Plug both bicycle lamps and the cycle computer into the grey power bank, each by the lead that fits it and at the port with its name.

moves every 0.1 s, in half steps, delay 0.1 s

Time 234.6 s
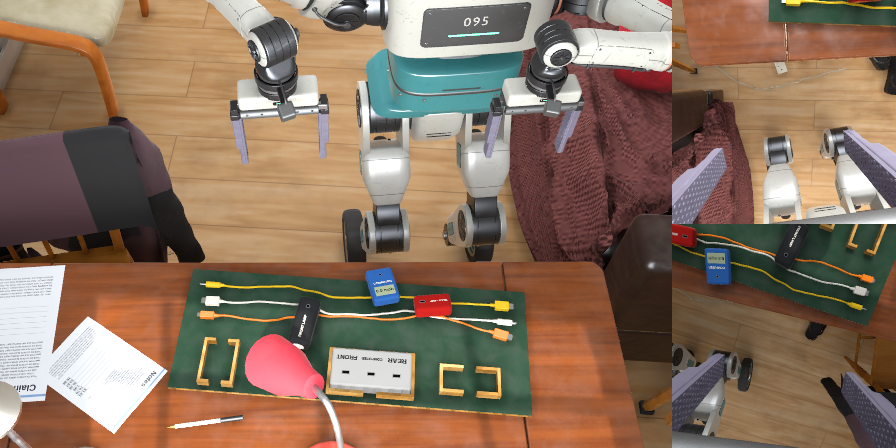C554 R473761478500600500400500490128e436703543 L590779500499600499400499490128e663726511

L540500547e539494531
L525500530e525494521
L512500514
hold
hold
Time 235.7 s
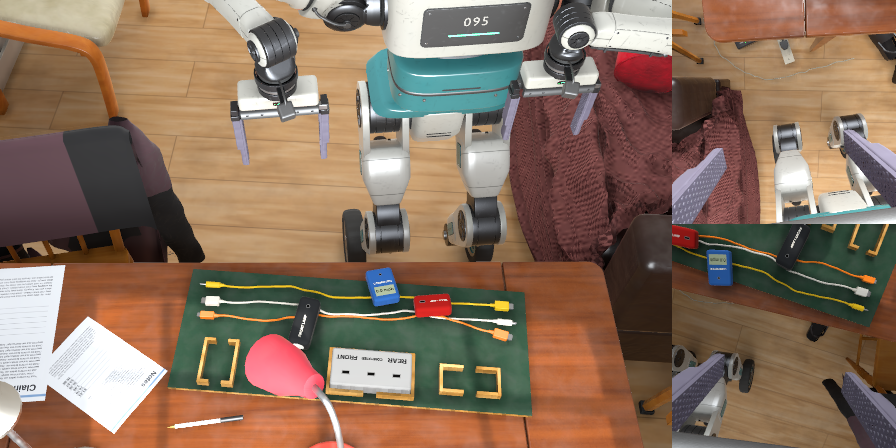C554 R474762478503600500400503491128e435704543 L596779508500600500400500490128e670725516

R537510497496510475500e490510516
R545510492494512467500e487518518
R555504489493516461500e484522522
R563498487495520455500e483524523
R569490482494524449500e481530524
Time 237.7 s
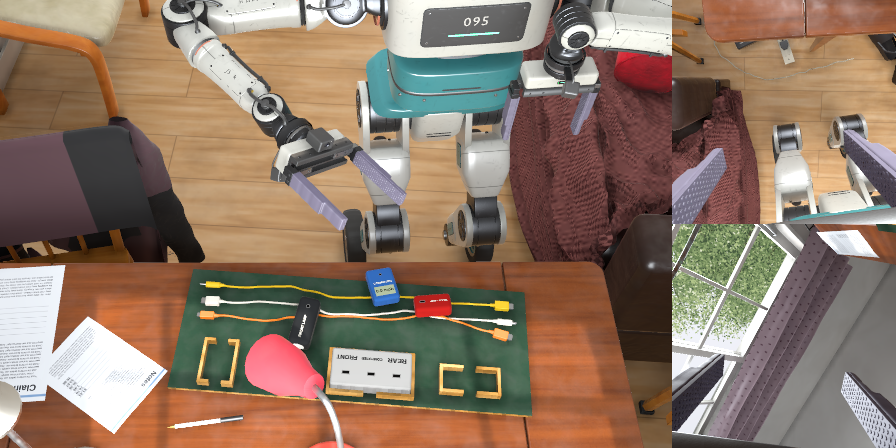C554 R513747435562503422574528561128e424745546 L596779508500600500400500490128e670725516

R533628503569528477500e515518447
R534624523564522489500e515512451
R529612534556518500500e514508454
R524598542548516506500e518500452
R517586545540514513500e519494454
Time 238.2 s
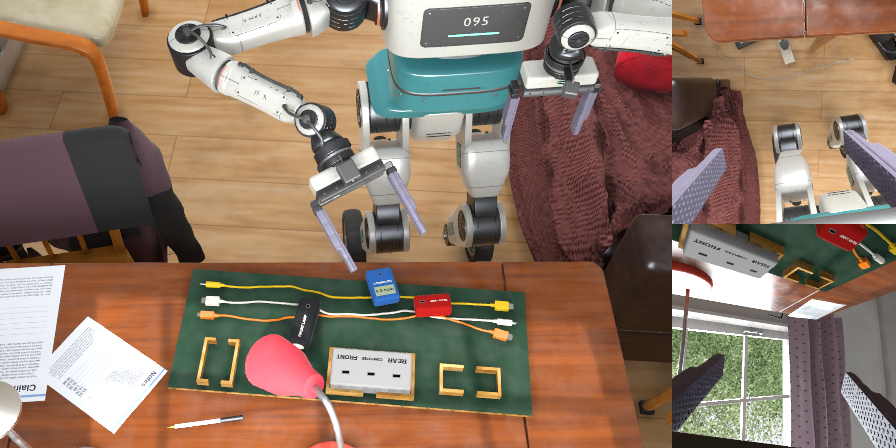C554 R522780438546544423589482542128e429750531 L596779508500600500400500490128e670725516

R507572548536512517500e517494459
R498560548533510519500e520488460
R493550547526510520500e517484464
R487540540522508520500e517486468
R485532537516506518500e515492476
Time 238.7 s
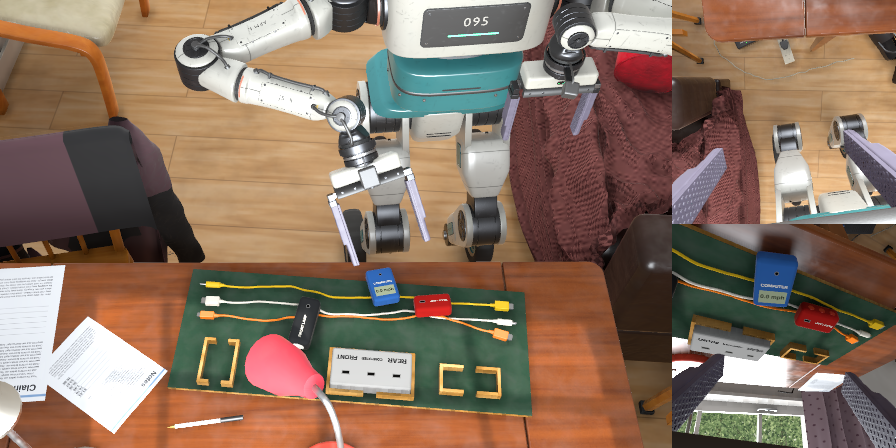C554 R522798451528571436595487527128e434746521 L596779508500600500401500490128e670725516

R484524531514506518500e513490477
R485518524510506515500e510490481
R487512518508504511500e509494486
R491508514506502508500e504492491
R495504507
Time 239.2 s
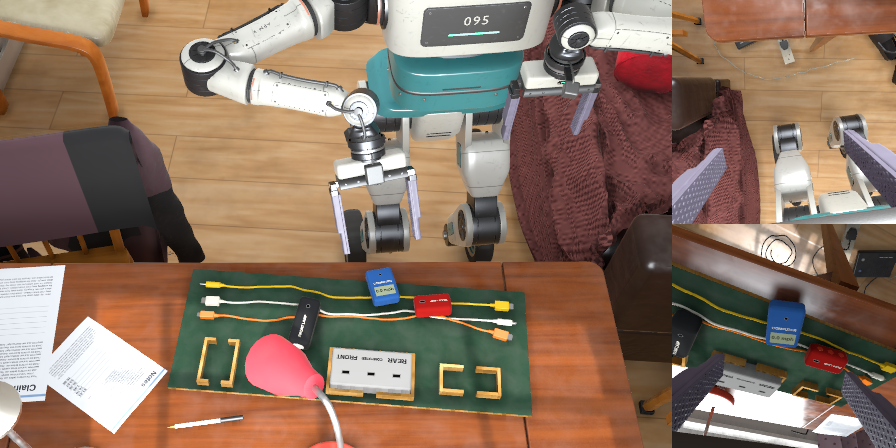C554 R518803458514581443598498522128e436744517 L596779508500600500401500490128e670725516

hold
hold
R501506497500500500482
R502512495500502500464
R501522493
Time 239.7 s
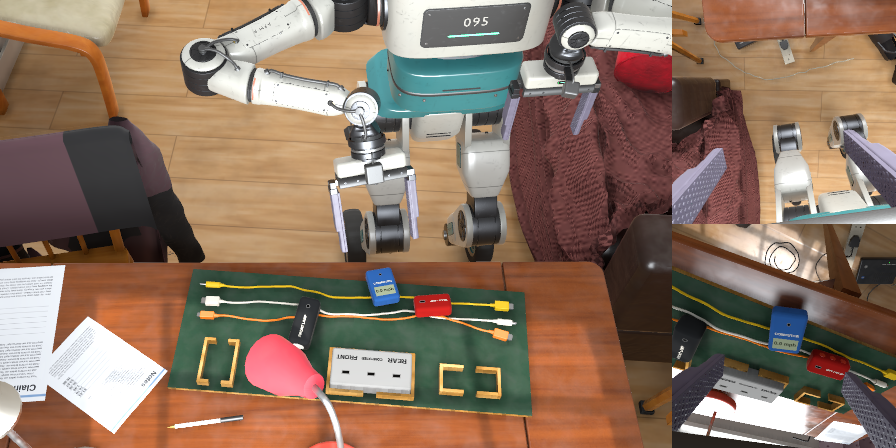C554 R518804458513581443598499522128e437745516 L596779508500600500401500490128e670725516

R502530490500500500460
R502536487500500500476
R503540485
R504538487
R503532489
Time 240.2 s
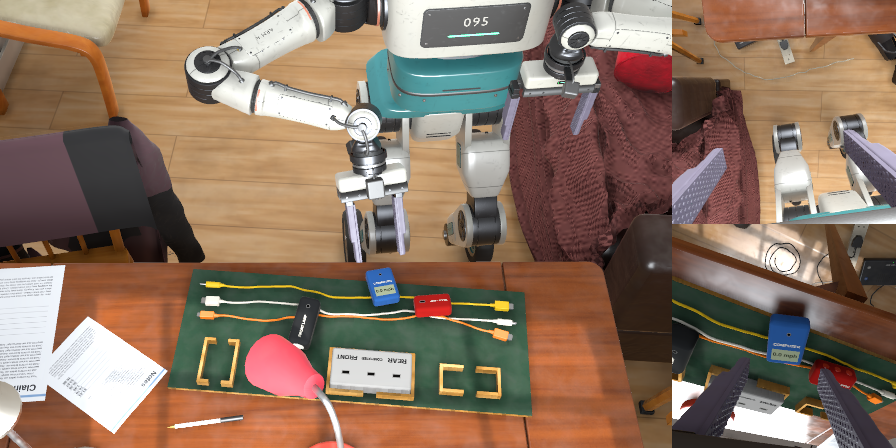C554 R518812455513581443598499521074e438748515 L596779508500600500400500490128e670725516

R501524493
R502516495
hold
hold
hold
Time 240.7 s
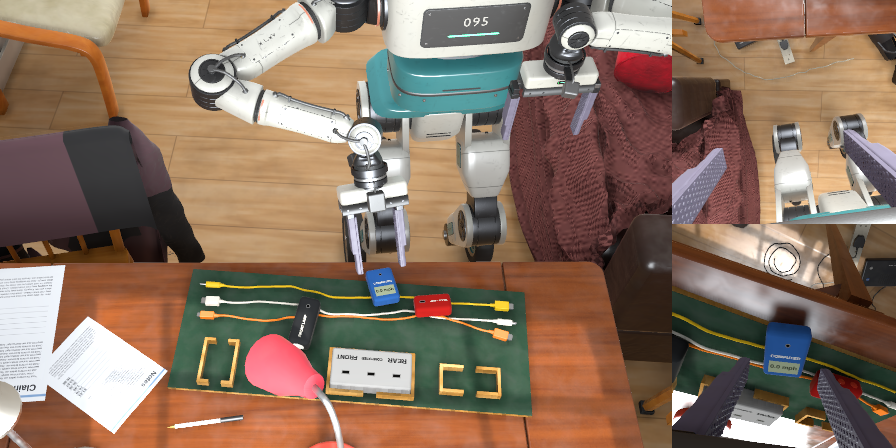C554 R519818453513581443598499521074e439750513 L596779508500600500400500490128e670725516

R500504496499500503494
R502512490500500504500
R504518487500500504500
R505522484500500504500
R504524482
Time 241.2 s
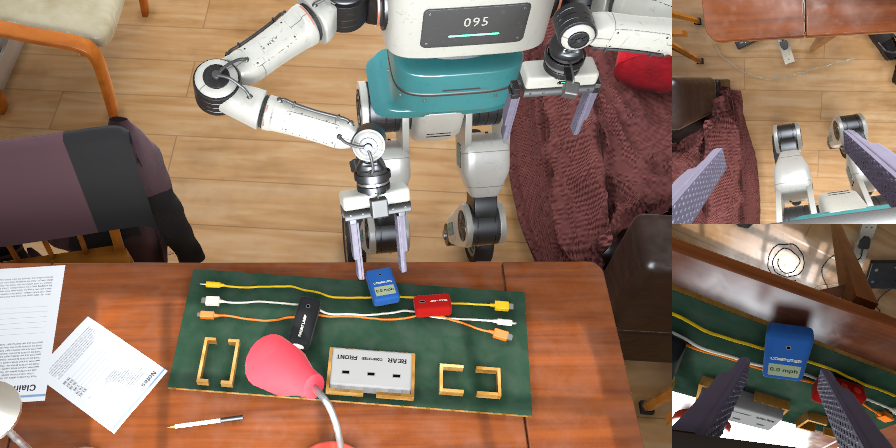C554 R520822451510582443598503521068e442752510 L596779508500600500401500490128e670725516

R503522485
R502518487
R502512490
R502506495
hold
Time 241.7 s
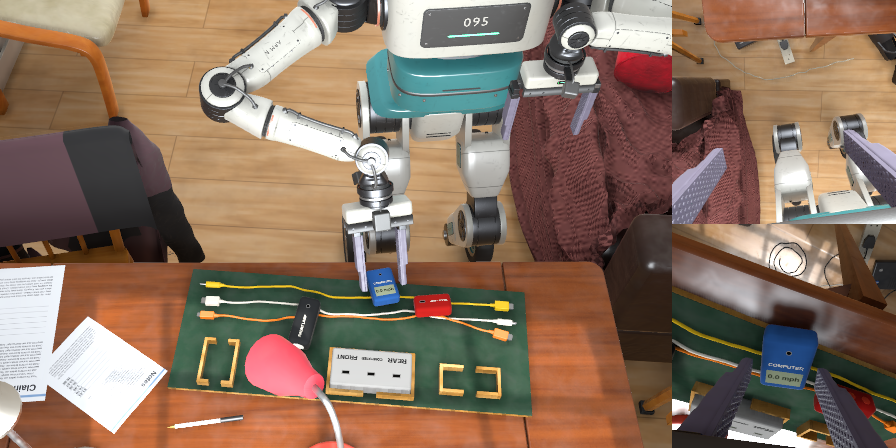C554 R520826448510582443598503521068e444754509 L596779508500600500400500490128e670725516

hold
R500500500500500500460
R498500501500500500460
R498500501500500500460
R500500500500500500460
R500500500500500500490
R500500500500500500490
R500500500500500500490
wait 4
R500490500
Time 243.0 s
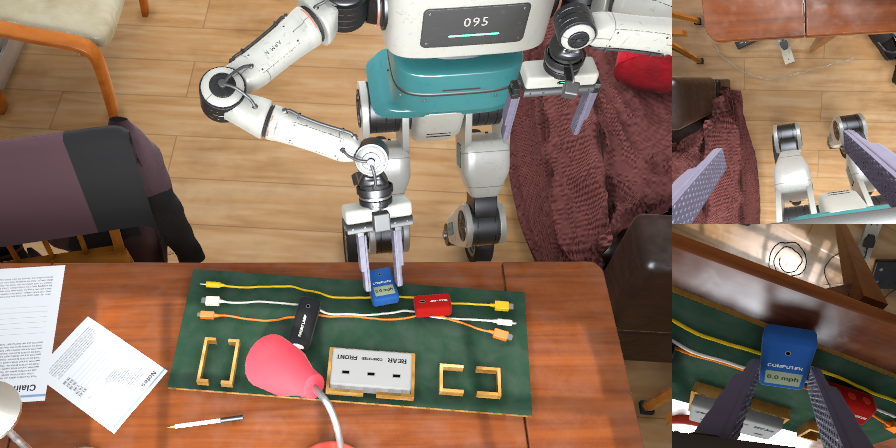C554 R520826448510582443598503521053e444754509 L596779508500600500401500490128e670725516

R500478500
R496462497
R490450494500502500500
R472448485501504502500
R451454476501506502500
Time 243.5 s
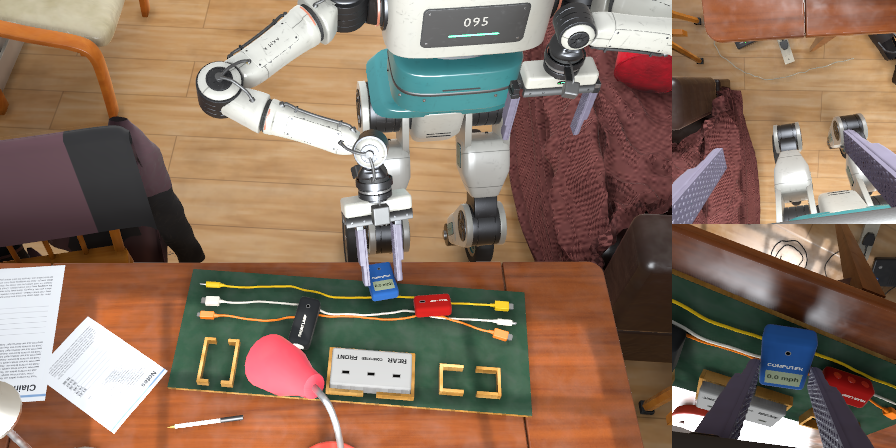C554 R519819447510582443598503521053e442750510 L596779508500600500400500490128e670725516

R429468463501508502500
R412482456501508502500e470480538
R402492450501510502500
R398494447501512502500
R398496447501512502500
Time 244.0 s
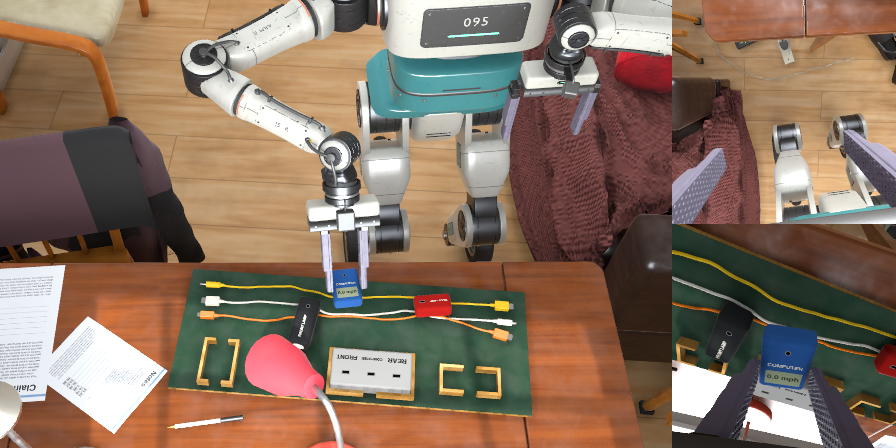C554 R496811435504583444599504512053e435745520 L596779508500600500400500490128e670725516

R398496447501510502500
R396500448499510503500
R396502448500512504500
R396502448500512504500
R401504448499512503500
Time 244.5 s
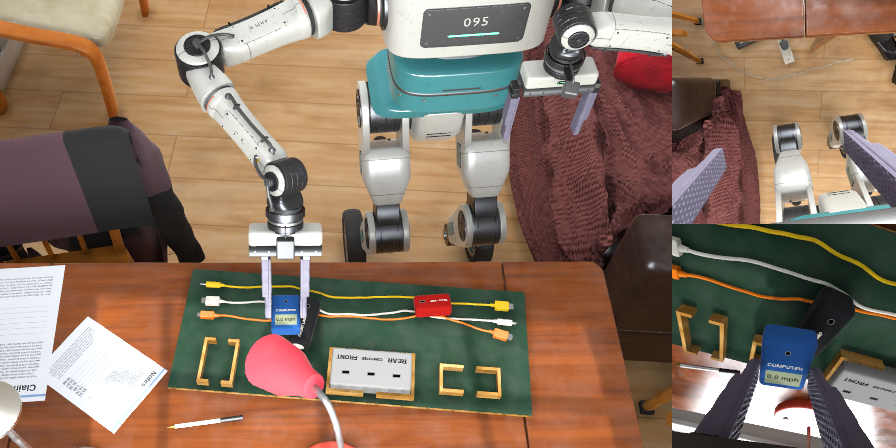C554 R470811422497583445600506503053e433745522 L596779508500600500400500490128e670725516

R402506452499510503500e508496485
R409508455499510503500
R426514462499508503500
R445526472501506502500
R468530483
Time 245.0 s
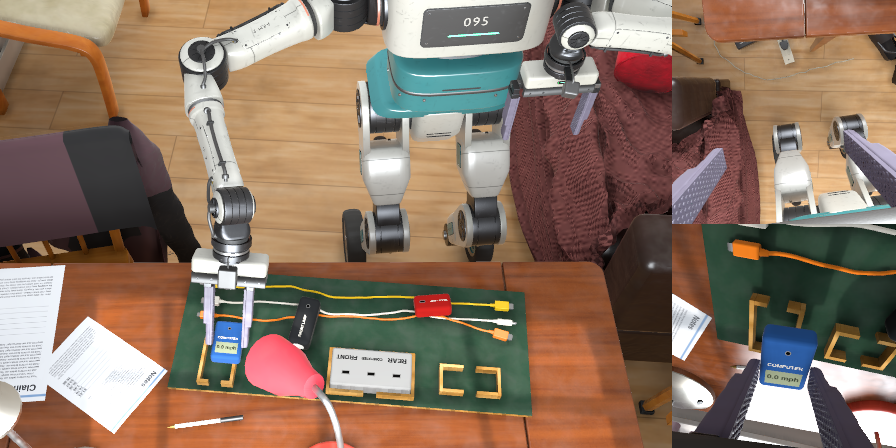C554 R445813409490583446600508494053e435745518 L596779508500600500401500490128e670725516

R487528493
R497522499
R498514501
R500508500500502500500
hold
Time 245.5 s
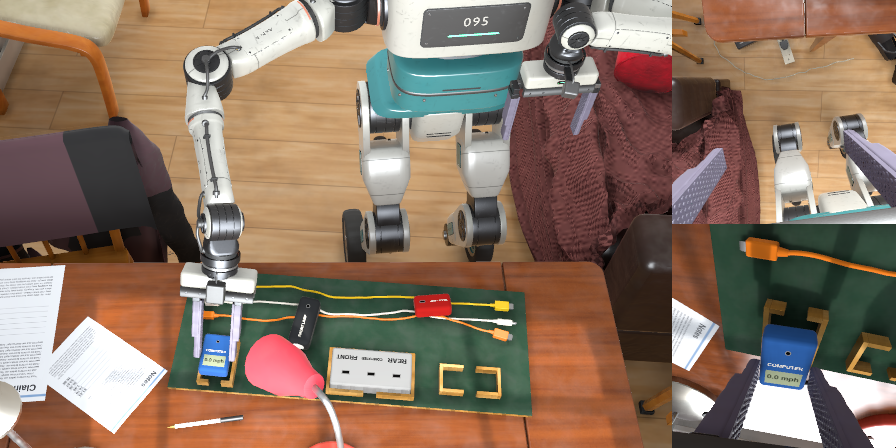C554 R441820407489583446599508493053e437748516 L596779508500600500400500490128e670725516

hold
hold
R501502502
R501506502501498502500
R500510500
R500510500
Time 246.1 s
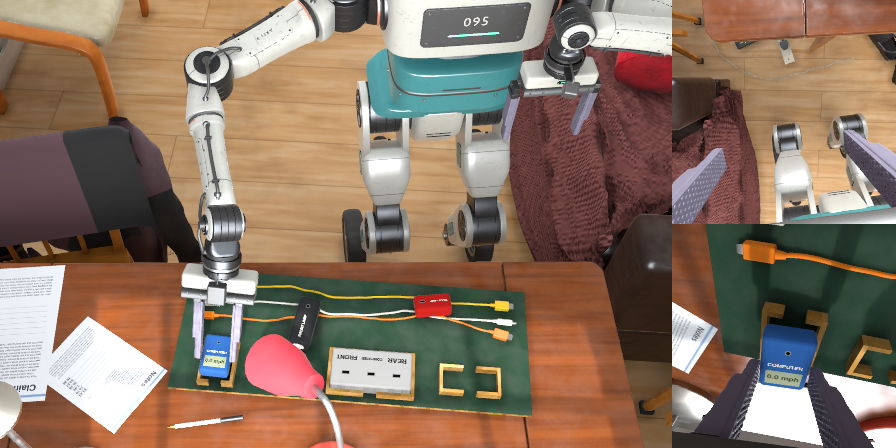C554 R441821407489584446599509493053e438748516 L596779508500600500400500490128e670725516

R504506503
R505502504501500497500
R501506502506500490500
R498512501511500483500
R497514499509500486500
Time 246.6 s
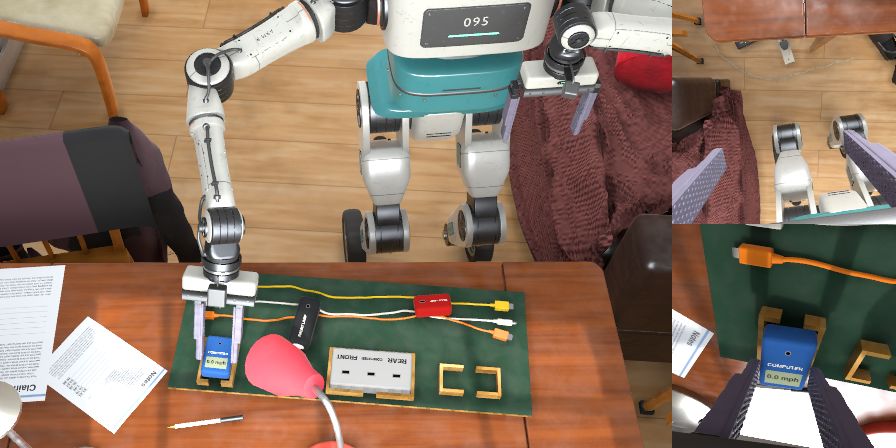C554 R441823407493585449600504493053e439749514 L596779508500600500400500490128e670725516

R498516501
R500514500
R500512500
R500508500
hold
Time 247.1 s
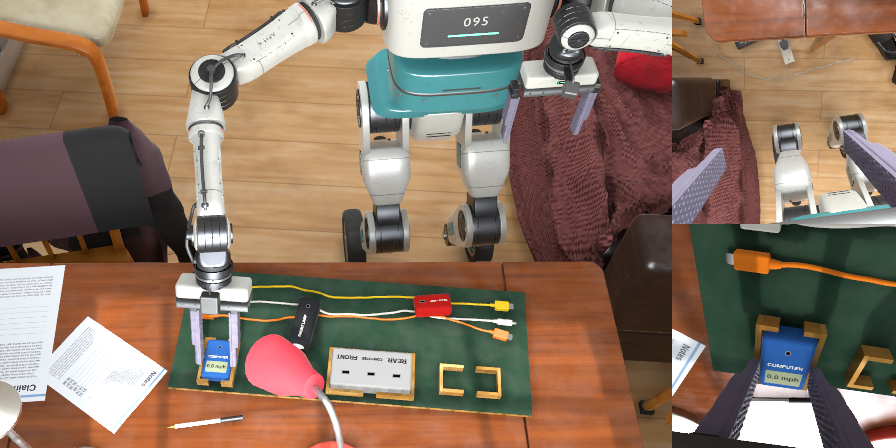C554 R441827407496587451600500493053e440751513 L596779508500600500400500490128e670725516

hold
R500504500500500500511
hold
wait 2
R499496503
R499486507
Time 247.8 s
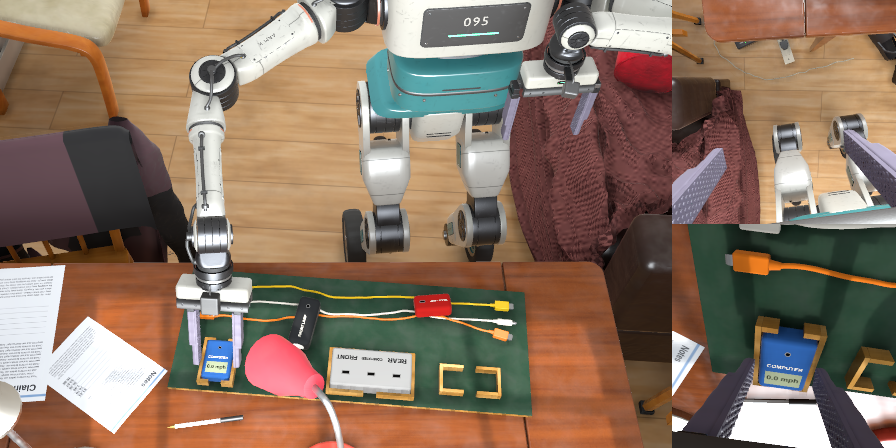C554 R441827407496587451600500493064e440751513 L596779508500600500400500490128e670725516

R499470512
R503454519
R510444524500506496512
R522444529500514491500
R538452530498526483521e481476528
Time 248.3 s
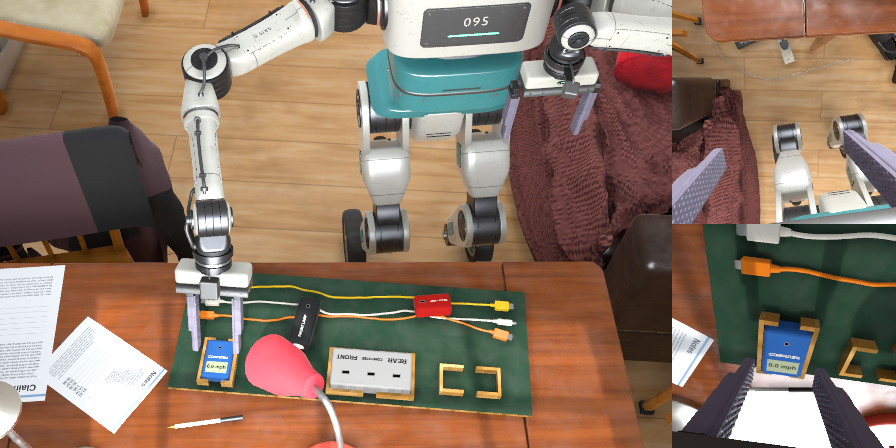C554 R442816412496587451599498490064e434746520 L596779508500600500401500490128e670725516

R553464529496538475500
R564476527497548468527
R572484525496552466500
R577488525495554464500
R577490525496556462500
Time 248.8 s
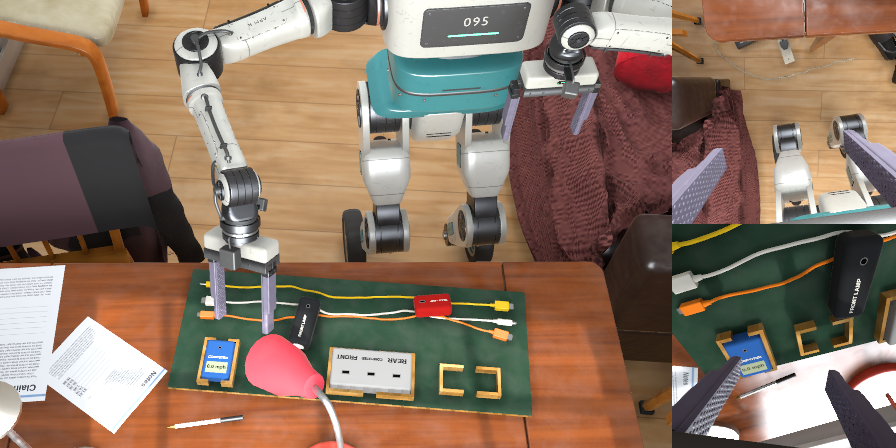C554 R457809419498586448587476457092e432744524 L596779508500600500401500490128e670725516

R575490526497558461500
R577490525497556461500
R577490525497554459500
R577492525497554459500
R577492525497556461500
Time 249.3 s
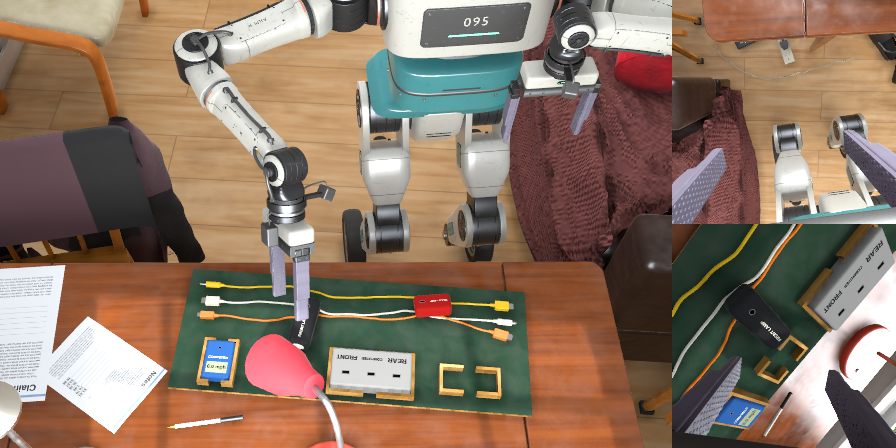C554 R480805427502583445534448422092e433745523 L596779508500600500400500490128e670725516

R578494524499556460500e511500478
R577496525498554458500
R577496525498554458500
R577498525500554457500
R577496525500552457500
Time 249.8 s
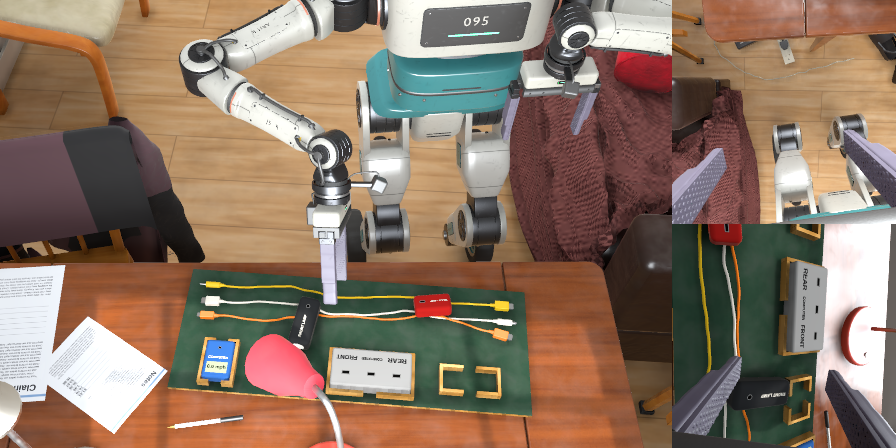C554 R501804434504581442470446422092e437747516 L596779508500600500400500490128e670725516

R575498526500552457500
R575498526500554457500
R577500525500552457500e539518459
R577502525500552457500e544522459
R577502525502552456500e548528459
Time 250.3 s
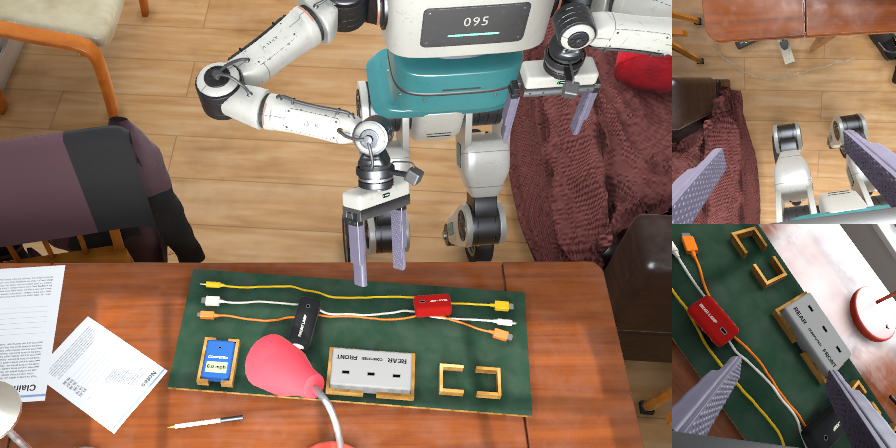C554 R520803441507579439423465446092e445752508 L596779508500600500400500490128e670725516

R577504525502550456500e554534461
R567508521502546461500e550534467
R557516513500538466500e546534476
R542528503500528475500
R529540494501516484500
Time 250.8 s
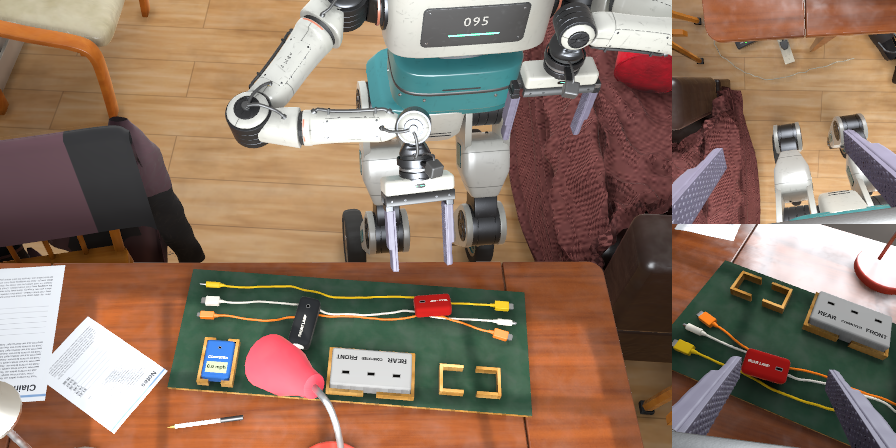C554 R539805447509577437401500486092e458760498 L596779508500600500401500490128e670725516

R516546487501508493500
R506544486
R502536486499500498500
R502524490
R500516496
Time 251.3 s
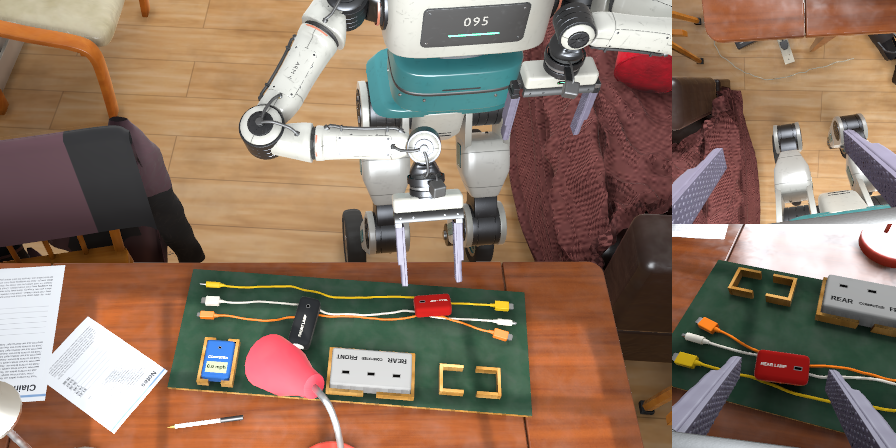C554 R543816444509577436400507495092e463767498 L596779508500600500400500490128e670725516

hold
hold
hold
R502504495501500502494
R503508489
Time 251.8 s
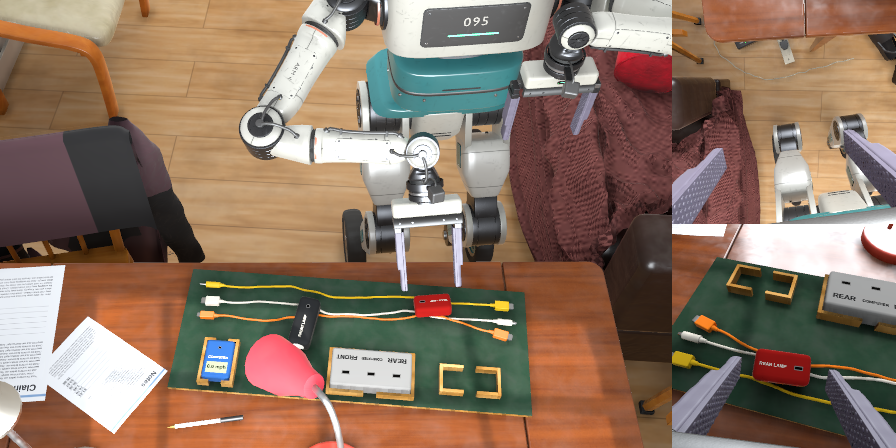C554 R543818443509576436400507494092e462768498 L596779508500600500400500490128e670725516

R505514484
R504520482
R501522481
R502522483
R502516486
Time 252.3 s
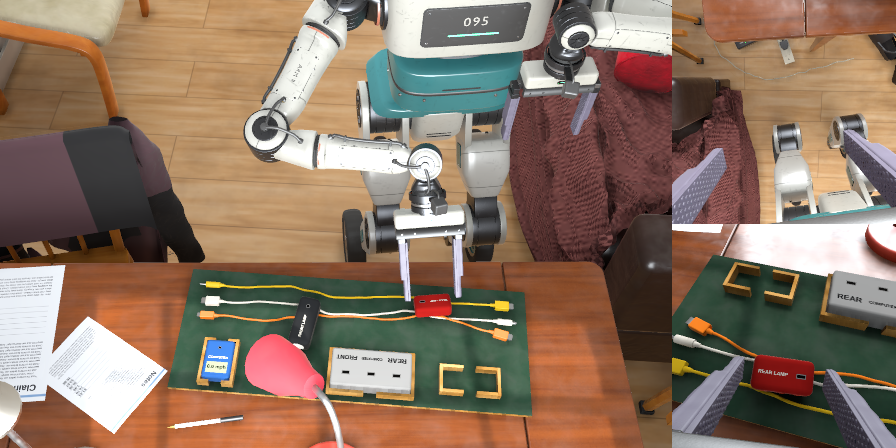C554 R544822439509577437400507495086e465770498 L596779508500600500401500490128e670725516

R502512490e503496496
R502506495e501494497
hold
hold
R500500500500500500460
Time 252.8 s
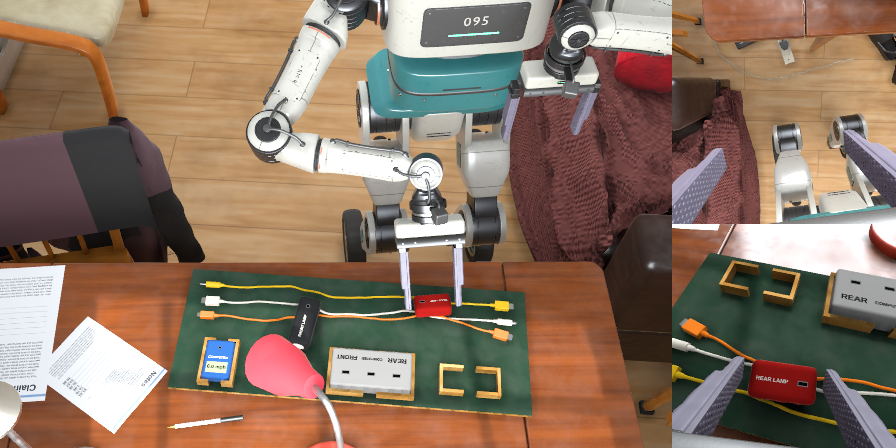C554 R544825436509577437400507494086e465770497 L596779508500600500400500490128e670725516

R500500500500500500460
R500500500500500500460
hold
R500500500500500500490
R500500500500500500490
R500500500500500500490
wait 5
R500490500
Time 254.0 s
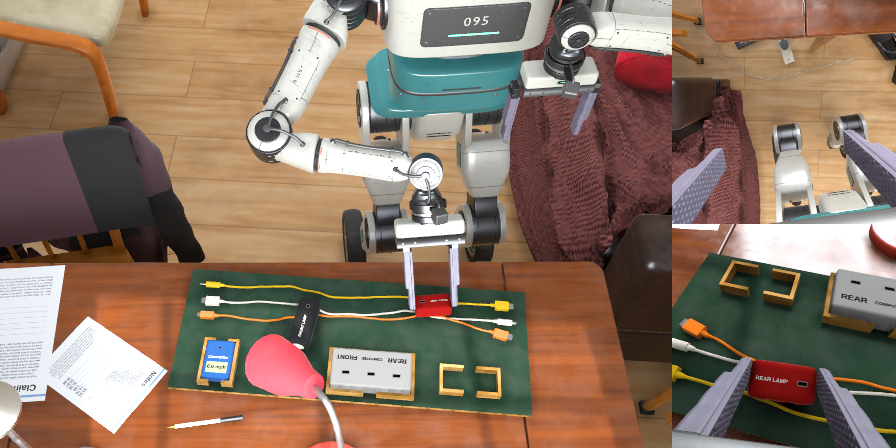C554 R544825436509577436400507494071e465770497 L596779508500600500401500490128e670725516

R498476501
R494460497
R485450492
R468450485503500501500
R445458477503502501500
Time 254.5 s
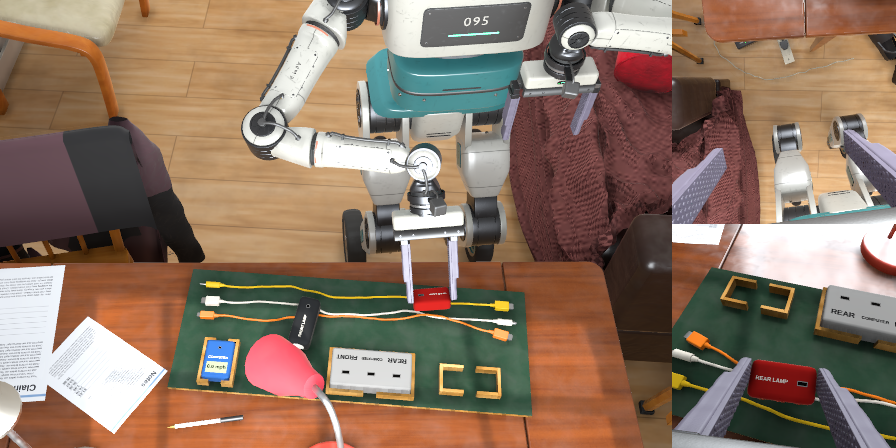C554 R541815435509577437400506494071e462765497 L596779508500600500400500490128e670725516

R421470465502504499500
R404484460502506499500e442472532
R395492455503506501500
R393496455503506501500
R392498453
